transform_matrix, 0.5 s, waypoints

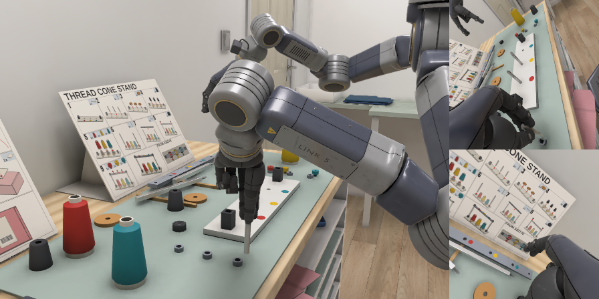R 593 -73 189, 0 0 -100, 99 -12 0, 96, tips 15 -12 123, 23 106 124, 6 106 125, -10 40 66, -21 39 60. L 347 363 101, 0 -1 -100, -39 92 -1, 1, tips 16 -38 124, 24 -54 126, 7 -54 125, -10 -41 59, -21 -40 54. Base. Camera 117 961 372, 40 -88 -25, -91 -42 0
right matrix: 0.118 0.993 0.000 0.593 0.993 -0.118 0.000 -0.073 0.000 0.000 -1.000 0.189; gripper: 0.096; thumb: 0.015 -0.012 0.123; index: 0.023 0.106 0.124; middle: 0.006 0.106 0.125; ring: -0.010 0.040 0.066; little: -0.021 0.039 0.060
left matrix: -0.922 -0.388 0.005 0.347 -0.388 0.922 -0.011 0.363 0.000 -0.012 -1.000 0.101; gripper: 0.001; thumb: 0.016 -0.038 0.124; index: 0.024 -0.054 0.126; middle: 0.007 -0.054 0.125; ring: -0.010 -0.041 0.059; little: -0.021 -0.040 0.054
base: 0.000 0.000 0.000

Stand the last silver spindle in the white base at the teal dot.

right matrix: 0.118 0.993 0.000 0.593 0.993 -0.118 0.000 -0.074 0.000 0.000 -1.000 0.189; little: -0.021 0.040 0.061
left matrix: -0.952 -0.303 0.038 0.353 -0.305 0.941 -0.145 0.179 0.009 -0.150 -0.989 0.106; gripper: 0.000; thumb: 0.016 -0.045 0.122; index: 0.023 -0.051 0.125; middle: 0.006 -0.051 0.124
